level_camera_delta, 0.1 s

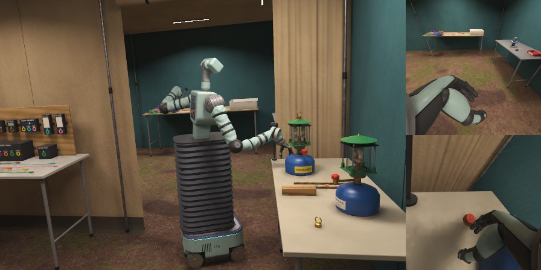R 523 576 2064, -9 99 8, 97 7 22, 45, tips 12 11 105, 18 68 106, 4 69 105. L -126 251 2866, 67 74 -8, 9 -19 -98, 30, tips 13 -18 104, 18 -61 105, 3 -60 105. Base. Camera 638, -1 18 98, 100 7 0

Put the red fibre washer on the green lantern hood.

R546502517494501493499t500500500i500500500 L501500500500500500501t500500500i500500500m500499500 B500500500
